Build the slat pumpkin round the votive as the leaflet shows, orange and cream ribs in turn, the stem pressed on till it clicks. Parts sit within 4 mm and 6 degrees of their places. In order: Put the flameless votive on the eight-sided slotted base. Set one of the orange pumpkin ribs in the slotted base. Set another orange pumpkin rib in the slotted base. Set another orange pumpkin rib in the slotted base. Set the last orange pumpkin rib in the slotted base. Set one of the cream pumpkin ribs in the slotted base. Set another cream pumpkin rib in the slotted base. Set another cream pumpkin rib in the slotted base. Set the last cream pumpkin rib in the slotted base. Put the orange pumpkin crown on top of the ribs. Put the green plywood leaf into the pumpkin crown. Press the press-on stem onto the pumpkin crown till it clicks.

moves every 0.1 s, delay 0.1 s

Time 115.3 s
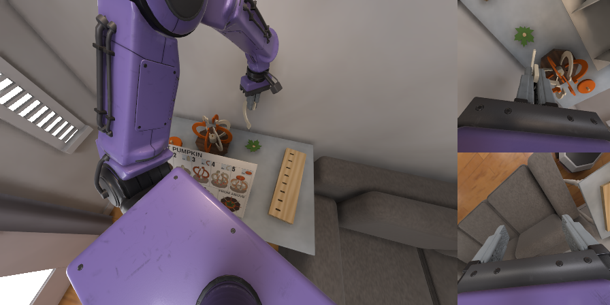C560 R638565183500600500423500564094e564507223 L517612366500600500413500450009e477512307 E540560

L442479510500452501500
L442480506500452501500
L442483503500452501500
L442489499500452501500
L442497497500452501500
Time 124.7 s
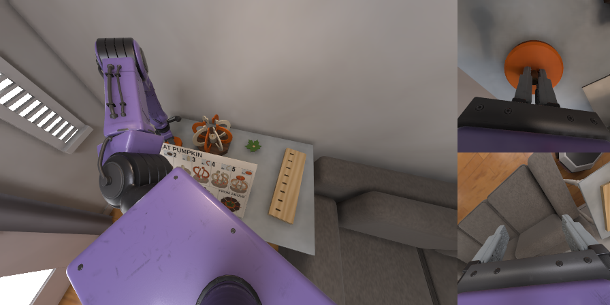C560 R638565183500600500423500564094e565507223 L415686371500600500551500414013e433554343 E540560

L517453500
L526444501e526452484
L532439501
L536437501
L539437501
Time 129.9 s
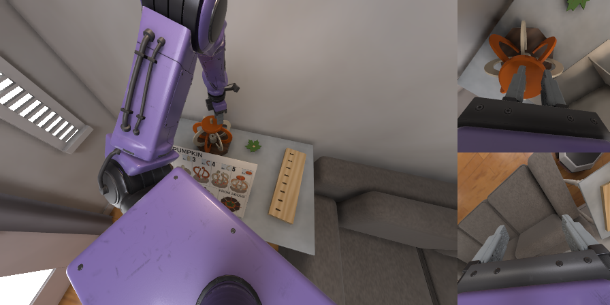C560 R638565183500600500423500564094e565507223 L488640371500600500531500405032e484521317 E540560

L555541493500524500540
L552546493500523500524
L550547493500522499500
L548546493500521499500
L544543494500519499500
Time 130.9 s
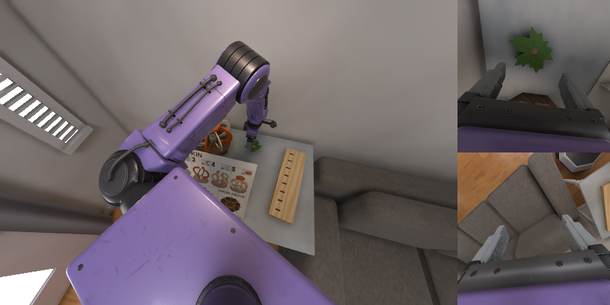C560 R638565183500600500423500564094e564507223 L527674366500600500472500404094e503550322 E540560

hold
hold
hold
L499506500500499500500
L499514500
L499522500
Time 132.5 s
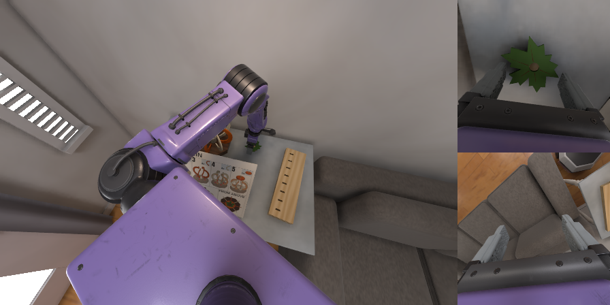C560 R638565183500600500423500564094e565507223 L529686365500600500471500404083e505562325 E540560

L500500500500500500490
L500500500500500500490
L500500500500500500490
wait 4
L498490500500501500500
L495479501500502500500
L489465502500504500500
L482456503500506500500
L473448505500510500500
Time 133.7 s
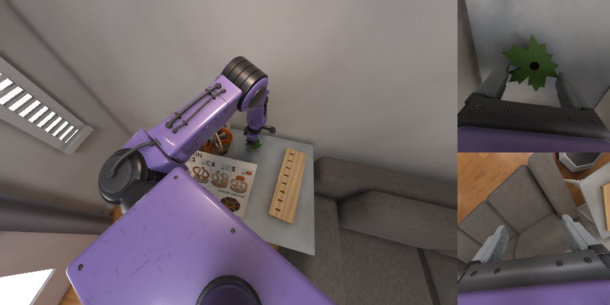C560 R638565183500600500423500564094e564507223 L527680366500600500469500405083e504556324 E540560

L465444507499513500500
L460442508499515501500
L457442508499515501500
L456443508499516501500
L454444509499517501500
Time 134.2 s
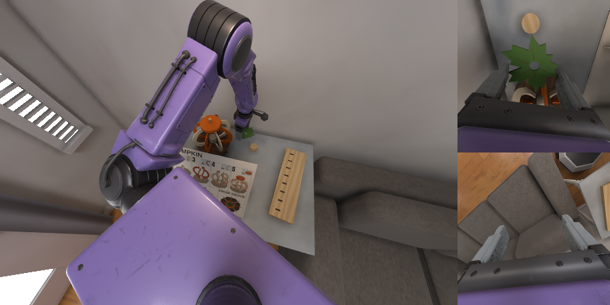C560 R638565183500600500423500564094e565507223 L513656369500600501451501413083e492533323 E540560

L450449510499518501500
L445455511500519501500
L441466511500521500500
L441477511500522500500
L446493511499520501500
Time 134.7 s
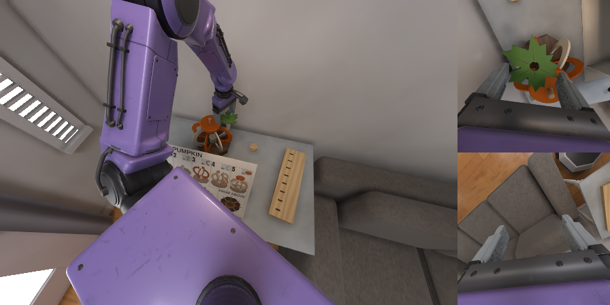C560 R638565183500600500423500564094e565507223 L490634373501600501429501430083e472517319 E540560

L455505509499516501500
L470514507500510501500
L483516504500506500500
L492512501
L497506500
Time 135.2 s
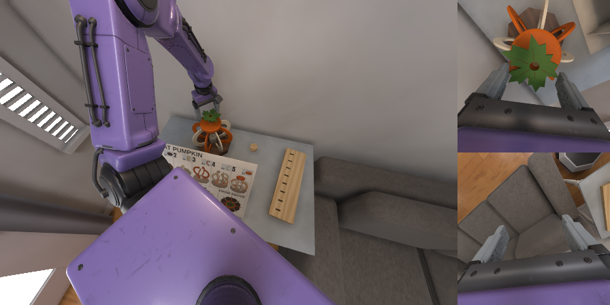C560 R638565183500600500423500564094e565507223 L473635376501600500415500448083e459518322 E540560

hold
hold
hold
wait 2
L501500499
L501502499e498501501
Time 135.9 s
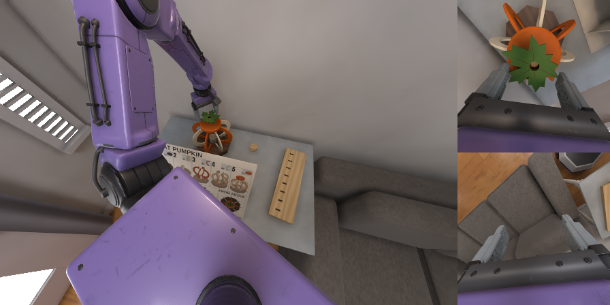C560 R638565183500600500423500564094e565507223 L472637377500600500414500449083e458519323 E540560

L501504499e498502502
L500506500e498503504
L500506501
L500506500
L500506500
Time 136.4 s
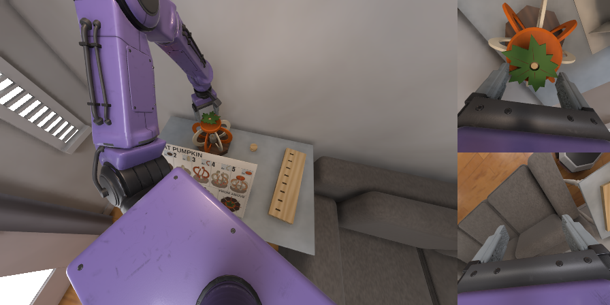C560 R638565183500600500423500564094e565507223 L472639377500600500414500448083e458519324 E540560

L500506499
L500506500
L500506500501500500500
L500506500
L500506500
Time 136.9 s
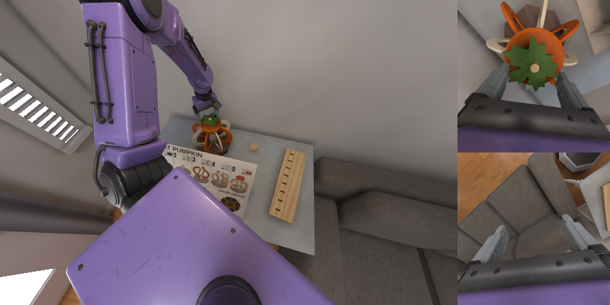C560 R638565183500600500423500564094e565507223 L472642376500600500414500449083e459521326 E540560

L500506500
L500506500
L500506500
L500504500
hold
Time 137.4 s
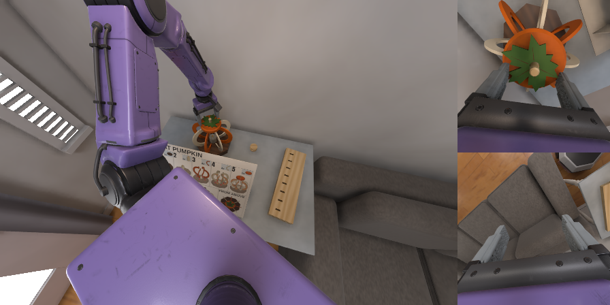C560 R638565183500600500423500564094e565507223 L472644377500600500414500449083e459522327 E540560

hold
L499503500
hold
L500500501
hold
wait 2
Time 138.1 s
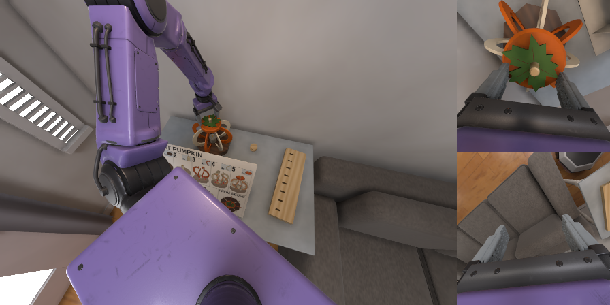C560 R638565183500600500423500564094e565507223 L472644377500600500414500449083e459522327 E540560

hold
L500501500500500500511
hold
hold
L499501500
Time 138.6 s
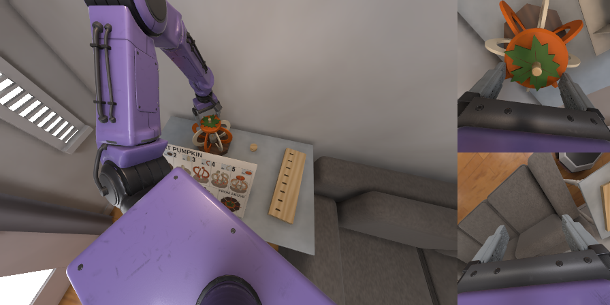C560 R638565183500600500423500564094e564507223 L472644377500600500414500449094e459522328 E540560

L499498500
L499491501
L499480503
L500465507
L500456510
L500453513
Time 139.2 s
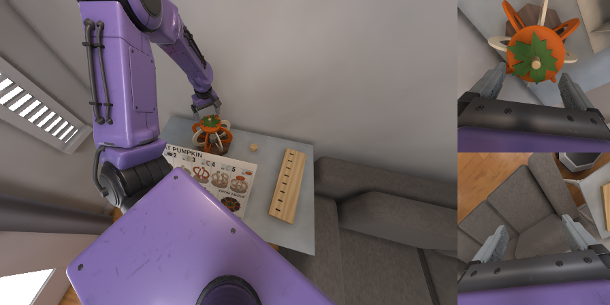C560 R638565183500600500423500564094e565507223 L472638377500600500414500448094e458519324 E540560

L500459514
L500468512499499501500
L500478509
L500488505
L500495502500500500500
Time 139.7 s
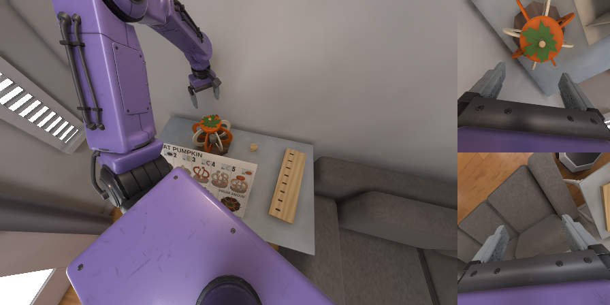C560 R638565183500600500423500564094e565507223 L472621383500600500415500448094e457514319 E540560

hold
hold
hold
E496499
E476498
E445496
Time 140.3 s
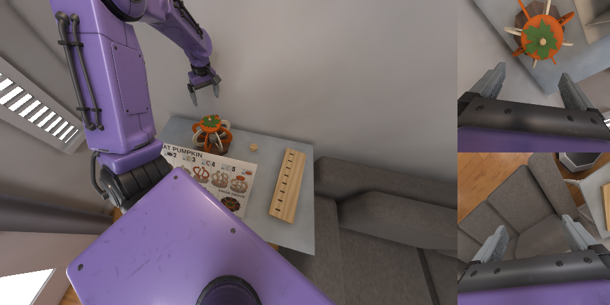C560 R638565184500600500423500564094e565507223 L472620383500600500415500448094e457514318 E540560

E413495
E394494
E396494
E421495
hold
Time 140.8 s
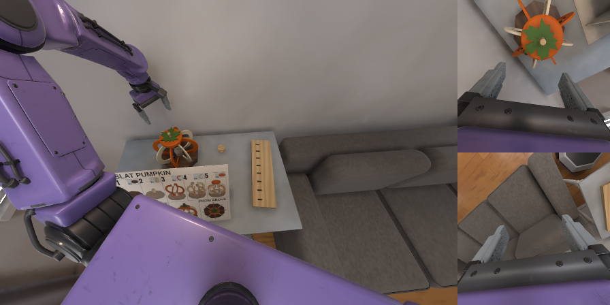C559 R646566241500600500404500529094e563508250 L415620362500600500441500419094e427515296 E517559

hold
hold
hold
hold
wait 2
B499500504
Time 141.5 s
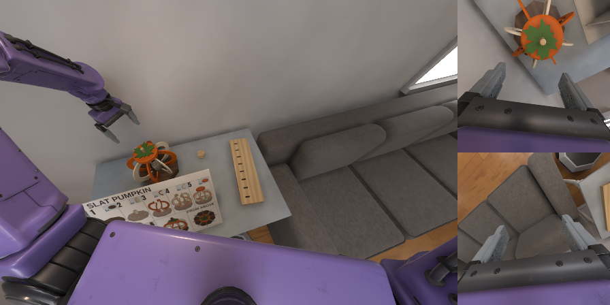C558 R643566265500600500401500514094e559508260 L396620347500600500455500411094e417515283 E508558

B496500515
B491500532
R498499500 L498500498 B486499549
B482499563
R497498499 B480499571
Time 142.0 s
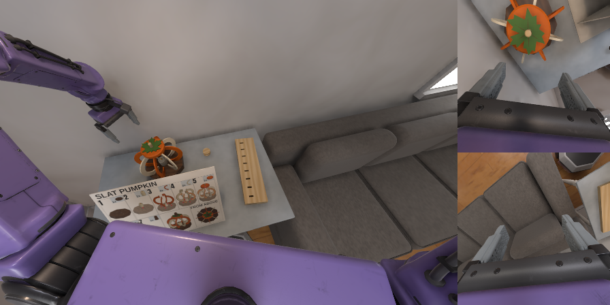C558 R643566265500600500401500514094e558508259 L395620346499600499455499411094e417515283 E508558

L498500498 B479499575
B479498575
R502501501 B480499571
B482499560
B486499546
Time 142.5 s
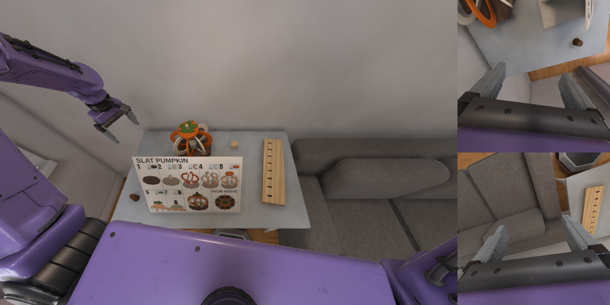C558 R643566265500600500401500514094e559508260 L395621346500600500455500411094e417515283 E508558

R501500499 L501500501 B491500531
L502500502
R502501500 L504500503
hold
R502501500
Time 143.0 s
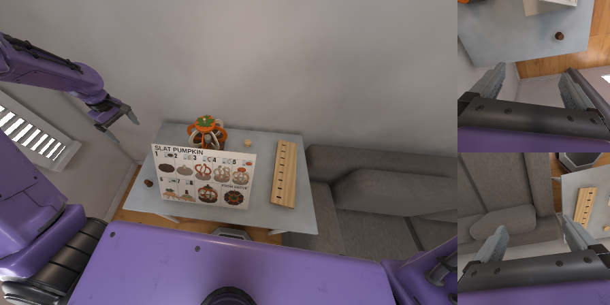C558 R643566265500600500401500514094e559508260 L396621347500600500455500411094e417515283 E508558

hold
hold
hold
hold
L500500501
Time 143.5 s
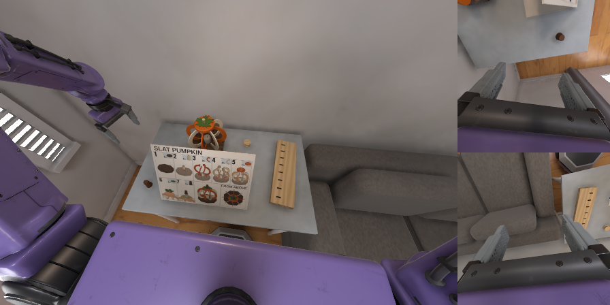C558 R643566265500600500401500514094e559508260 L396621347500600500455500411094e418515284 E508558

hold
hold
L499501499500500500460
L499508495500502500460
L499518491500505500463
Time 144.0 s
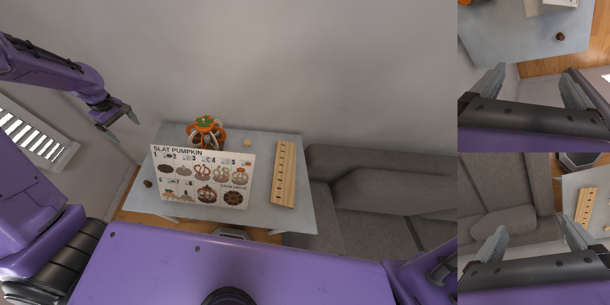C558 R643566265500600500401500514094e559508260 L395621347500600500455500411085e417515283 E508558

L499532484500509500500
L498543478500511500500
L497553472500514500500
L496559468500515500500
L496562467500517500500
